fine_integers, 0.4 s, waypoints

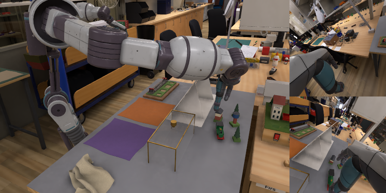R 578 -696 1043, -8 12 -99, 85 53 0, 94, tips 22 1 153, 34 115 155, 9 116 154. L 522 403 1128, 0 0 -100, -100 0 0, 35, tips 21 -20 153, 21 -96 155, 9 -54 93. Base. Camera -97 -1350 1506, 38 82 -44, 90 -44 -3
57824,-69581,104304,-14623,-26361,-1001,9444,2183,100,15343,3353,11522,15490,867,11647,15440,52238,40294,112771,-22217,22176,69,3508,2126,-1981,15276,2149,-9617,15457,881,-5441,9270,0,0,0

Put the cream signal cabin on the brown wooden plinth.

63512,-65522,100339,-14435,-26258,-1026,8224,2183,688,15342,3349,10866,15489,863,10842,15440,52202,40310,112779,-22221,22184,50,3510,2121,-1975,15277,2176,-9621,15456,884,-5464,9194,-1,-17,3
